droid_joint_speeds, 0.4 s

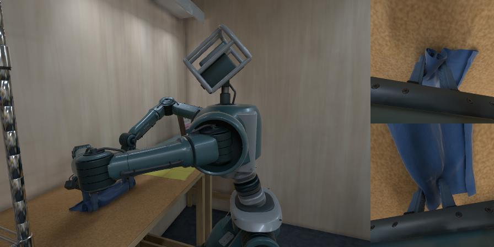R joints 106 18 -123 94 -75 58 -8, 467 -56 14, 3 7 -100, 97 -25 1, 26. L joints 83 34 -91 85 -92 81 -53, 516 144 14, -1 -9 -100, 97 -25 1, 26. Torso joints 349. Base. Camera 7 837 434, 20 -97 -14, -98 -20 -2

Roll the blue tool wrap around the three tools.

[0.00, 0.01, 0.00, 0.01, -0.01, -0.01, 0.01, 0.89, 0.00, 0.00, 0.00, 0.00, 0.00, 0.01, 0.00, 0.88, 0.000, 0.000, 0.000, 0.000]
